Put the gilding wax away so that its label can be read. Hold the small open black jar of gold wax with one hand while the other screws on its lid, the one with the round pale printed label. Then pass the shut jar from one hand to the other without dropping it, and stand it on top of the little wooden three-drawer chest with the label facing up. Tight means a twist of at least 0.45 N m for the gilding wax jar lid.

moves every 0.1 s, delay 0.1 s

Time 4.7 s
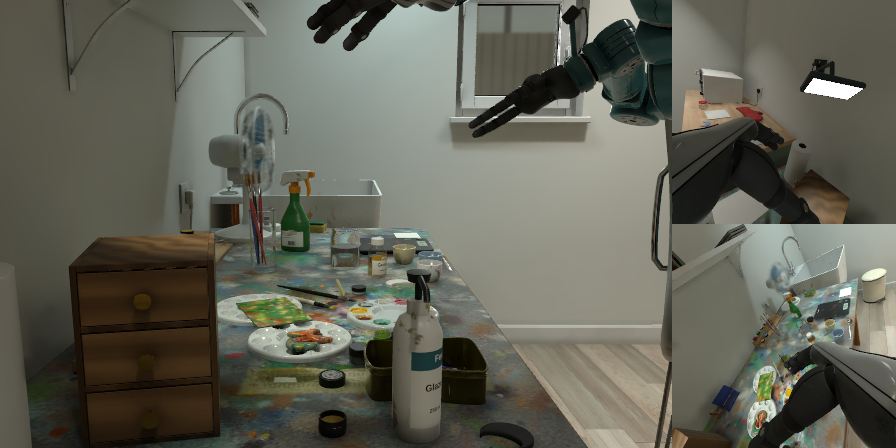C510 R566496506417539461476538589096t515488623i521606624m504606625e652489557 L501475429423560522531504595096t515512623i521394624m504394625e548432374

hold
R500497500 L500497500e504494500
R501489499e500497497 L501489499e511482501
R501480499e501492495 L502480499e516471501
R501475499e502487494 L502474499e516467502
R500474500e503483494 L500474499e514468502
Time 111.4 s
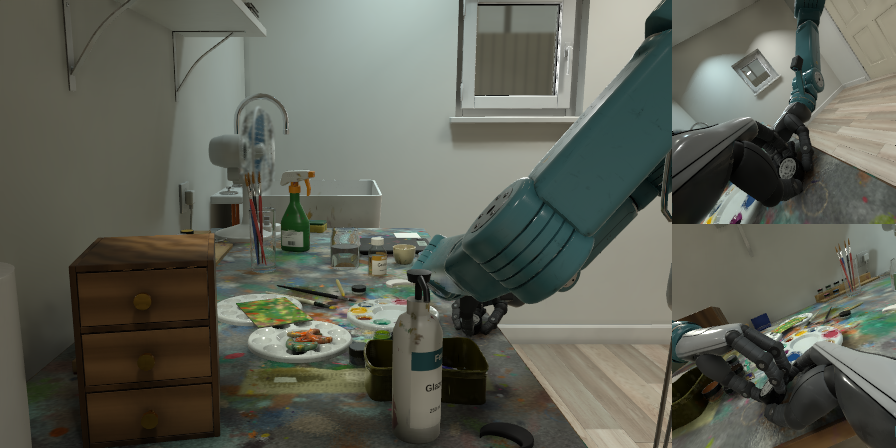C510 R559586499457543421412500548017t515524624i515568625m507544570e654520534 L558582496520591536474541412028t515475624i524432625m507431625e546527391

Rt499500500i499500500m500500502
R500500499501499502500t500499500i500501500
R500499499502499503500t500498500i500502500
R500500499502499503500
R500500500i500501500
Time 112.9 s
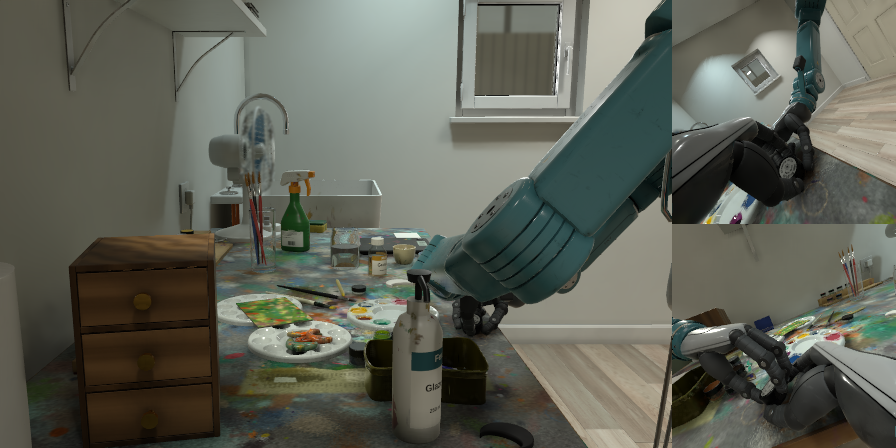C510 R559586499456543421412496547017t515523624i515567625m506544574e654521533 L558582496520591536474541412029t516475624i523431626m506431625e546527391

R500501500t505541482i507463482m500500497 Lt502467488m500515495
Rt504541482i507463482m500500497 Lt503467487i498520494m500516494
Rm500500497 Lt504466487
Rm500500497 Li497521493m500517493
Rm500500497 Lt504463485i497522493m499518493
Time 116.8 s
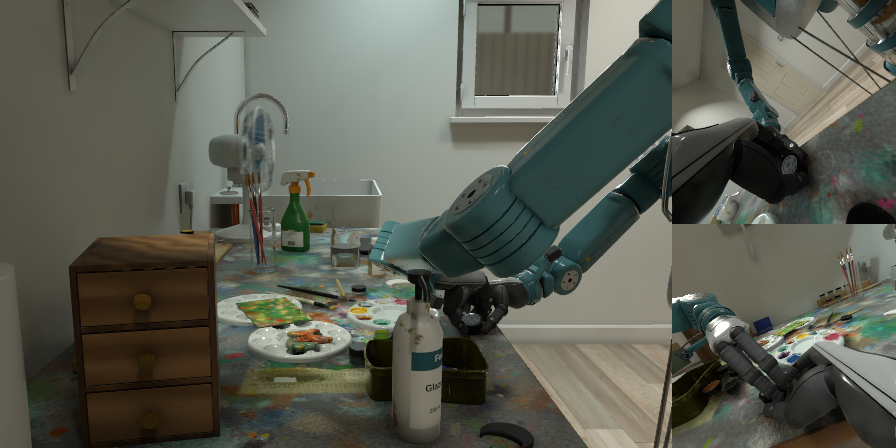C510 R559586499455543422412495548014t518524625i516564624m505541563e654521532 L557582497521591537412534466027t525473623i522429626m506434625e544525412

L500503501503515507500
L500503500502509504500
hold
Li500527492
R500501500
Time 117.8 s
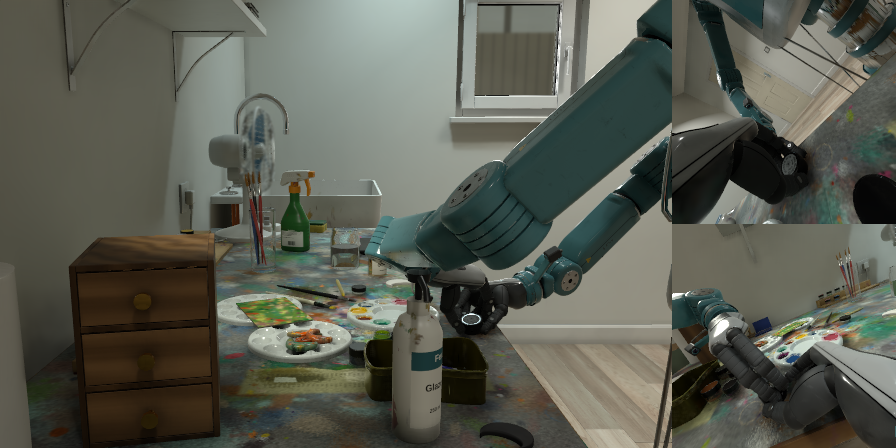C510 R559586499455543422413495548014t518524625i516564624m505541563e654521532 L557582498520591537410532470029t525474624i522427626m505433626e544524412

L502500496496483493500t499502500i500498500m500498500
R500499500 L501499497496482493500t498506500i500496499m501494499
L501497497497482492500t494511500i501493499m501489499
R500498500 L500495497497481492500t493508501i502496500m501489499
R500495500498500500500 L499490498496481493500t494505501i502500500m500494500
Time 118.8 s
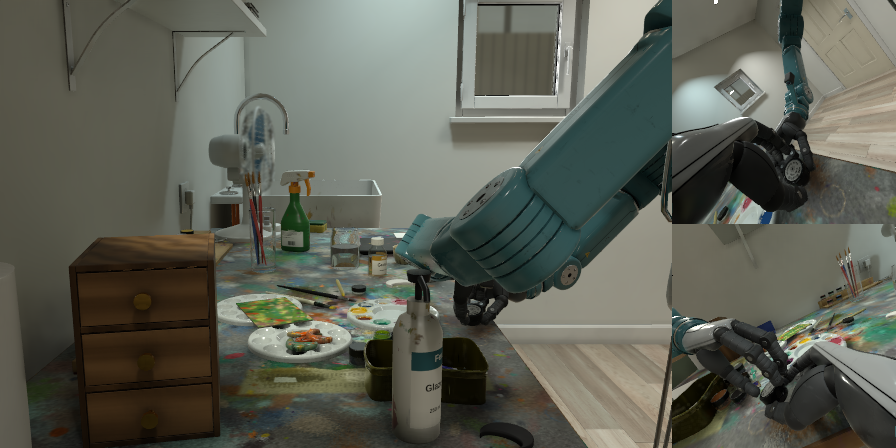C510 R559580499455536418412496547013t515525624i516565625m505541563e655519535 L557573495520591537460542419049t516485624i524422626m506421625e542523390

R500488500494499503500 L500486500
R500492500496500502500 L500491500
hold
hold
hold
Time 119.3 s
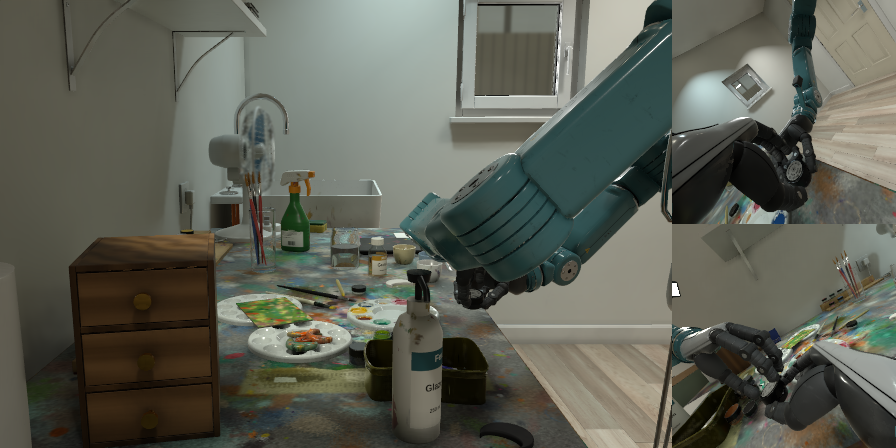C510 R559575499454528416412496547013t515525624i516565625m505541563e655518536 L557568495519591537461541418049t516485624i524422626m506421625e540521389

R500500500 L502505502t499498500i500504499m500503500
L504510504t499495500i500506499m500505500
L504511504i500505500
L502508503t500496500i500504500m500505500
Lt500496500i500504500m500505500
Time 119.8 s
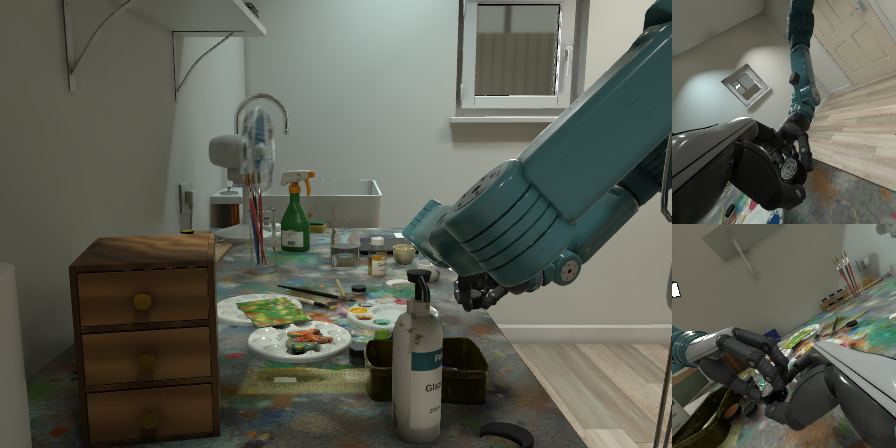C510 R559575499454527416412496547013t515525624i516565625m505541563e655518536 L558571496520591537461542418040t515481624i524427625m506426625e542523391

Li500505500m500505500
Lt500496500m500505500
Lt500501500i500499500m501500500
Lt501493499i499502499m500503499
Lt501485497i499506499m500506498
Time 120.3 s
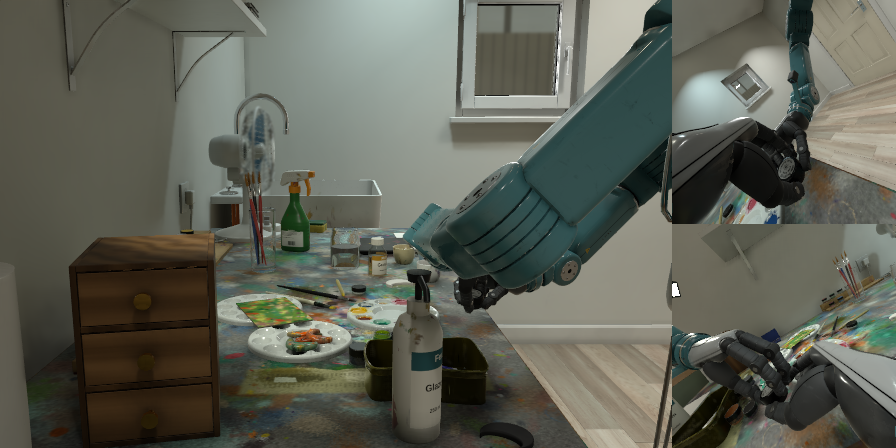C510 R559575499454528416412496547013t515525624i516565625m505541563e655518536 L558572497520591537461542418034t515479624i524430625m507430625e542523391

Lt502479495i499510498m499509497
Lm499509497
L500500500t501480495i499511497m499511496
hold
hold
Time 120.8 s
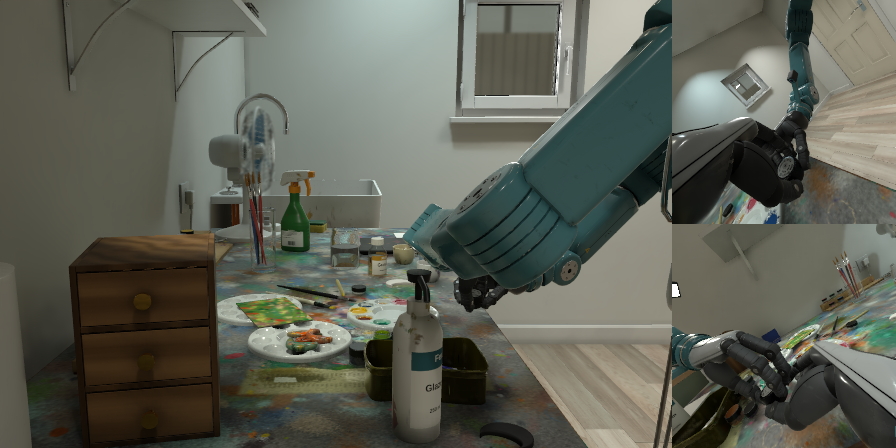C510 R559575499454527416412496547013t515525624i516565625m505541563e655518536 L558572497520591537461542418029t515476624i524432625m506432625e542523391

Rt502522493i503480493 Lm500510497
Rt500499500i500499500
Ri500501500
Rt500499500i500501500
Rt500499500i500501500
Rt500498500i500502500
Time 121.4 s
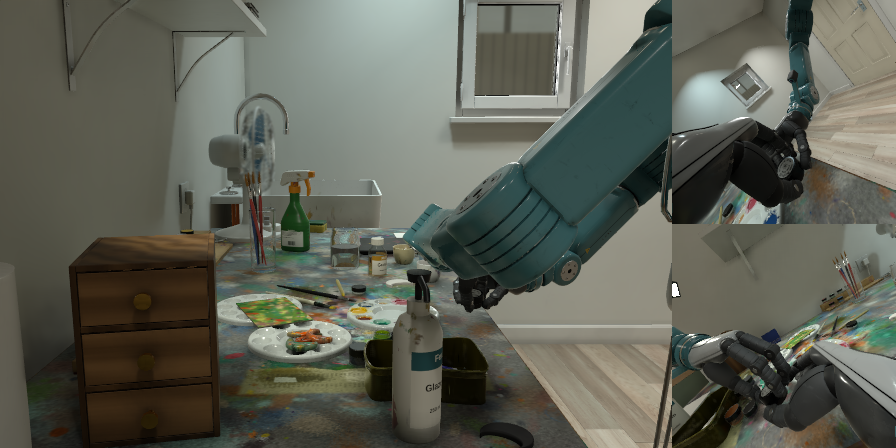C510 R559575499454528416412496547018t515522624i516568625m505541563e655518536 L558572497520591537461542418029t515476624i525432625m506432625e542523391

Rt500492499i500509500m501501504
Rt500489500i500516500m501502507
Rt500492500i500512500m501501507
Ri500505500m500501506
Rt500499500m500501504
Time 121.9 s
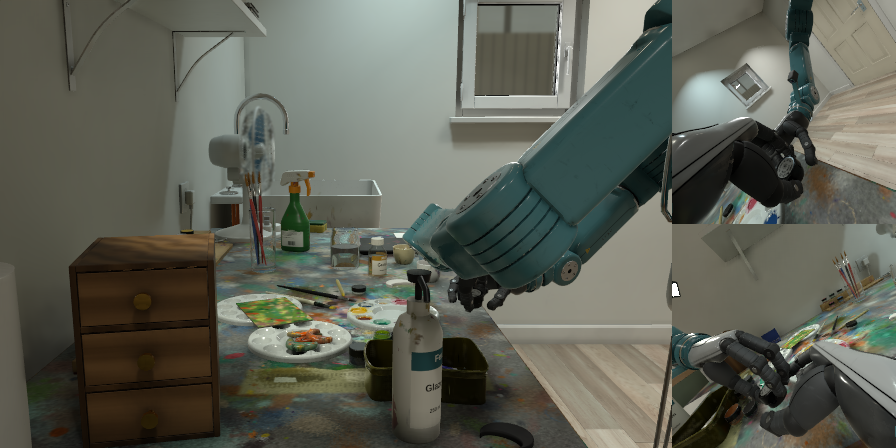C510 R559575499454528416412496547035t515512624i515582625m506542570e655518536 L558572497520591537461542418029t515476624i525432625m506432625e542523391

Rt500501500
Rt500501500
Rm500501501
R501500501
hold
L500499500
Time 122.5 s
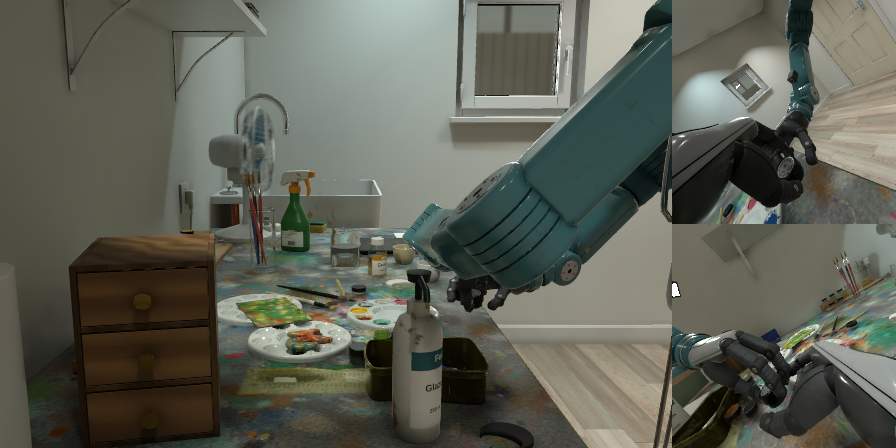C510 R559575499454528416412496547036t515512624i515582625m506544574e656518536 L558572497520591537461542418029t515476624i525432625m506432625e542523391

R501499502 L500497500
R502499504 L498492499500499499500
R503499506 L495487497500497499500
R505498509 L491477495500495500500
R508497514 L488465493499493500500
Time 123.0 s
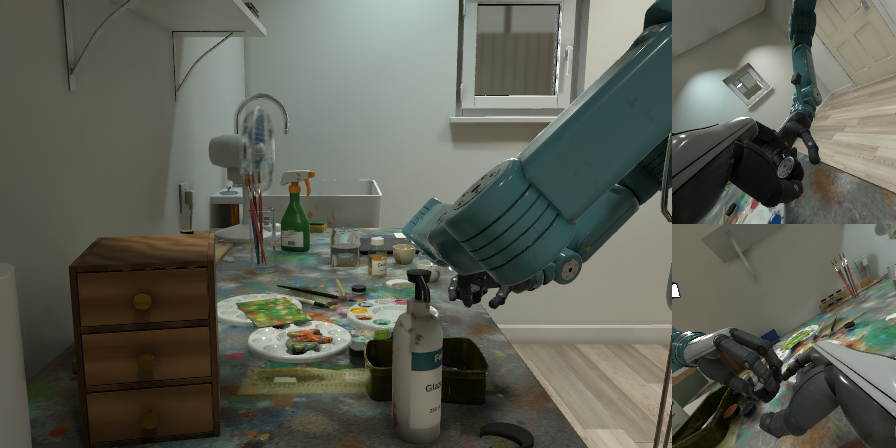C510 R560575501454528416412496547036t515512624i515582625m506544574e656518537 L557569496520591537463542417029t515476624i525432625m506432625e541522390

R511497519 L484457490498490499500
R513496522 L479455487498488498500
R512496522 L473456484498485498500
R511496521 L469460482498483498500
R510497518 L466465480498482498500
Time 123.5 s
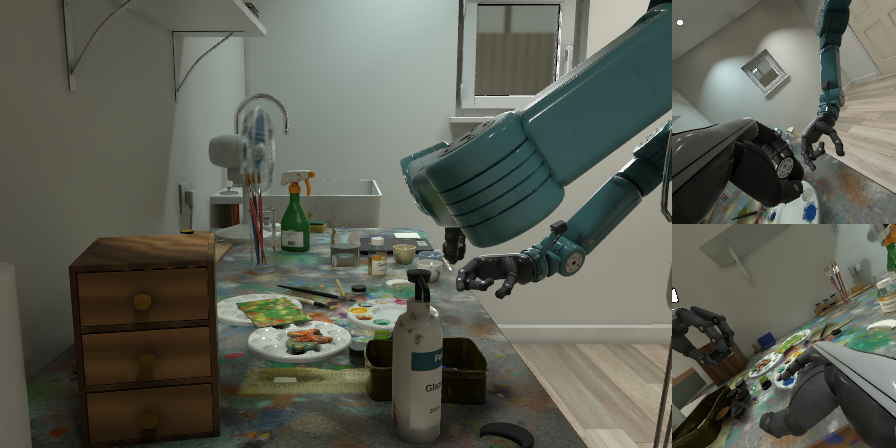C510 R566572512454527416412496547036t515512624i515581625m506544574e661513543 L546546489512592538483539410029t515476624i525432625m506432625e534508377

R508497514 L465469479497482498500
R505498510 L464471479497481498500
L464472479497481498500
R501500501 L463475478498481499500
L462478477498481499500
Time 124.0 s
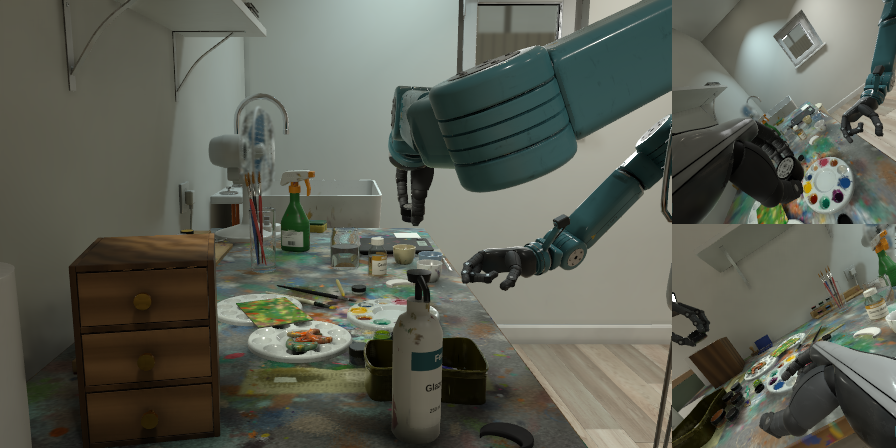C510 R569571517454527416412496547036t515512624i515581625m506544574e662511544 L527530478503593536516535408029t515476624i525432625m506432625e533495365

L461482477497481498500
L460485477497481498500
L459488477497481499500
L459490477497481499500
L459491476497481499500
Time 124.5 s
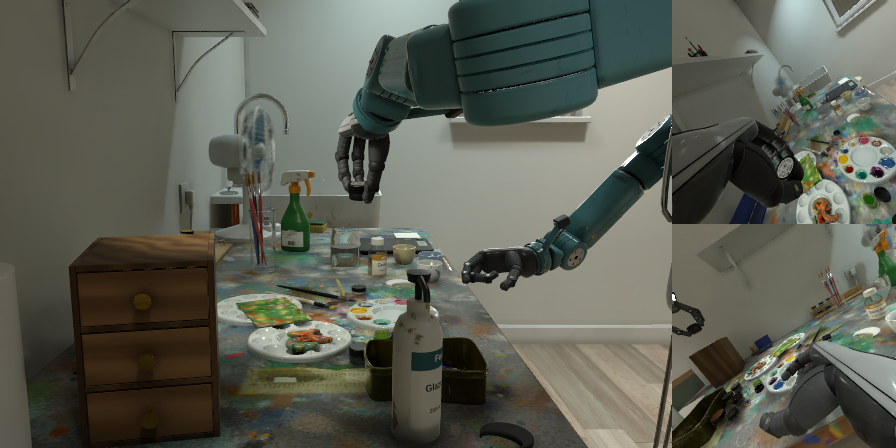C510 R569571517454527416412496547036t515512624i515581625m506544574e662511544 L508522466495595531545530416029t515476624i525432625m506432625e533486359

L459492476497481499500
L457493475497481499500
L455494475497482499500
L454496474497482499500e498497502
L454499474498483499500
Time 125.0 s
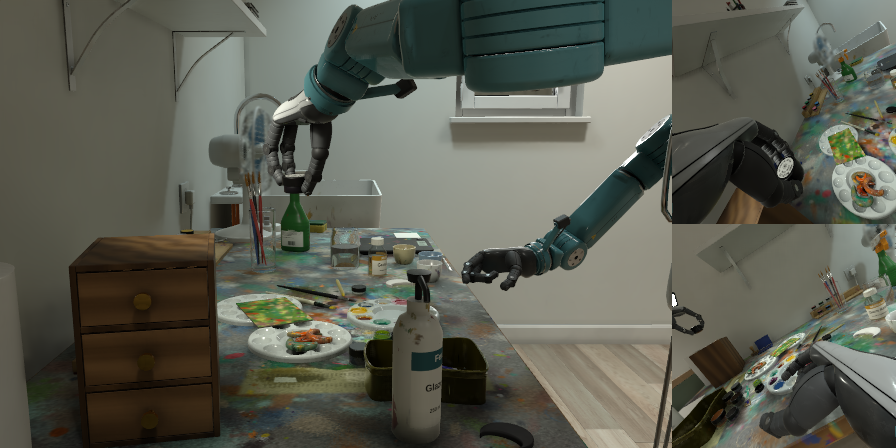C510 R569571517454528416412496547036t515512624i516581625m506544574e662511544 L485518453488596523571525434029t515476624i525432625m506432625e534482357

L453502473498484499500t503480495i498510498
L453505473497485499500
L454507474497486499500
L456509475498487500500
L461512478498489500500
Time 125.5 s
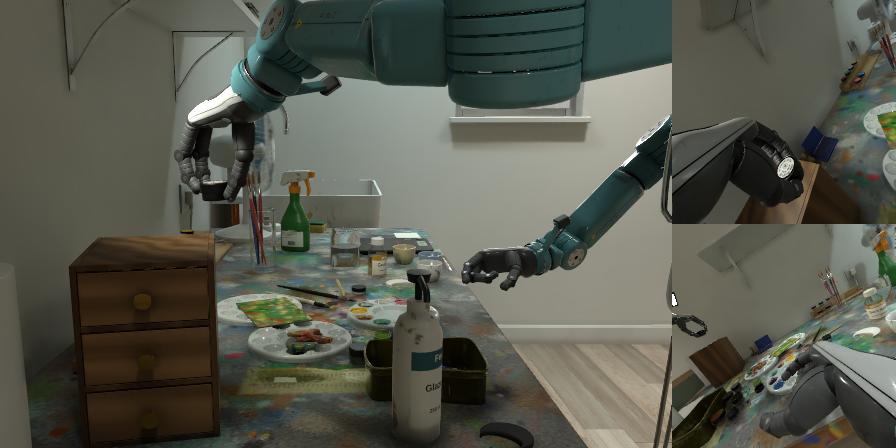C510 R569572517454528416412496547036t515512624i515581625m506544574e662511544 L458520437485598515589520458029t516476624i524432625m506432625e531486363

L468515482498492500500
L477517487499496501500
L485516492
L492511495
L497505499
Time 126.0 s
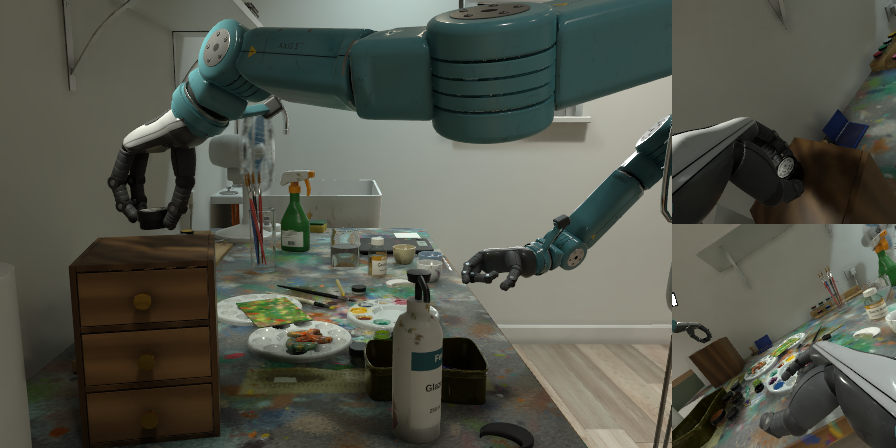C510 R569571517454528416412496547036t515512624i515581625m506544574e662511544 L445527429484598512592519467029t516476624i524432625m506432625e530490367

hold
hold
hold
L500501500
L500503500499500499500t501480495i498511497
L500505500
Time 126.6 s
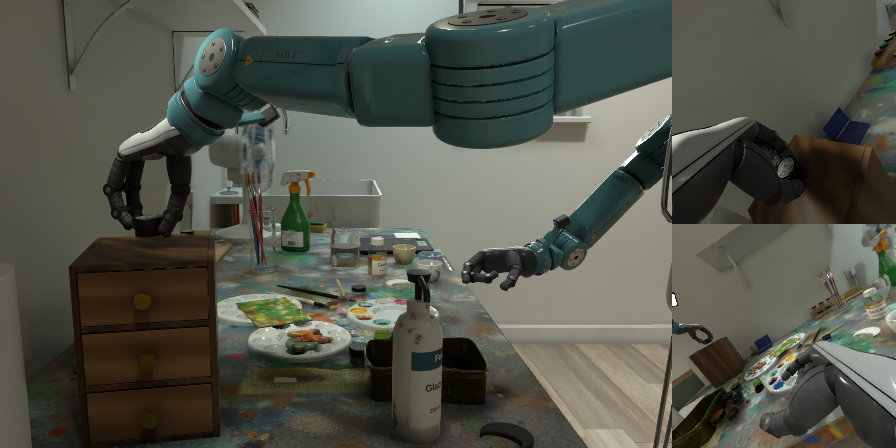C510 R569571517454528416412496547036t515512624i515581625m506544574e662511544 L444528429483598512592520467029t516476624i524432625m506432625e530491368

L500505500500500498500
L500505500
L500503500
L500503500
L500503500
